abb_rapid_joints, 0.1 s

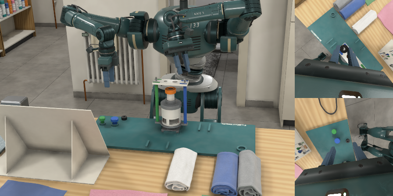R joints 130 61 -122 120 -72 84 -36, 381 -266 195, 0 0 -100, -100 2 0, 54. L joints 124 16 -101 107 98 -96 123, 424 58 275, 38 28 -88, 60 -80 0, 25. Torso joints 414. Base. Camera 2061 303 886, -89 -22 -40, -22 98 -4
T_ROB_R: MoveAbsJ [130.0,61.1,-122.3,119.6,-72.2,84.2,-36.3], vmax, fine, tool0;
T_ROB_R: g_MoveTo 54.2;
T_ROB_L: MoveAbsJ [124.4,15.8,-101.0,106.8,98.0,-95.7,122.7], vmax, fine, tool0;
T_ROB_L: g_MoveTo 24.6;
Set_torso [413.5];
Set_base [0.0,0.0,0.0];

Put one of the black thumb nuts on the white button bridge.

T_ROB_L: MoveAbsJ [124.4,15.8,-101.4,106.9,98.1,-95.3,122.7], vmax, fine, tool0;
T_ROB_L: g_MoveTo 0.3;
Set_base [-0.1,0.1,0.0];
